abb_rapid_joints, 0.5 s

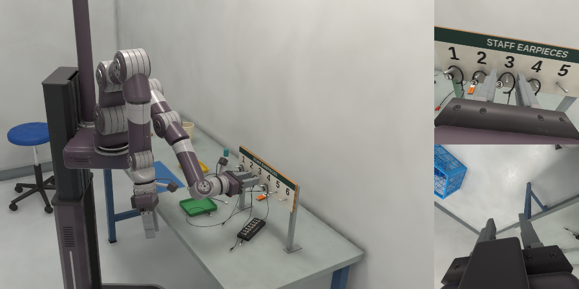R joints 60 17 37 126 0 -18 124, 214 -452 214, 16 -28 -95, 9 96 -27, 48. L joints -55 87 22 26 90 -84 133, 548 -117 219, 86 51 -7, 51 -86 -4, 37. Torso joints 856. Base. Camera 351 -1600 1024, 4 91 -41, 100 -3 3
T_ROB_R: MoveAbsJ [59.6,16.8,36.8,126.0,0.5,-18.4,123.6], vmax, fine, tool0;
T_ROB_R: g_MoveTo 47.5;
T_ROB_L: MoveAbsJ [-54.8,87.3,21.5,26.4,89.7,-84.3,132.8], vmax, fine, tool0;
T_ROB_L: g_MoveTo 37.2;
Set_torso [855.6];
Set_base [0.0,0.0,0.0];

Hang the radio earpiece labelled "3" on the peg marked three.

T_ROB_L: MoveAbsJ [-54.1,90.5,19.3,24.5,89.2,-83.7,132.0], vmax, fine, tool0;
T_ROB_L: g_MoveTo 31.4;
